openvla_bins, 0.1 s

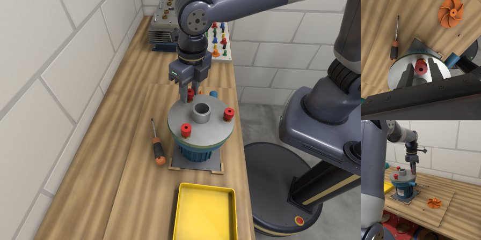R 26 -75 547, 0 62 79, 70 -56 44, 36. Base. Camera 596, 0 -62 -78

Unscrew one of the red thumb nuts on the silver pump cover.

128 127 128 128 156 164 83 128 128 128
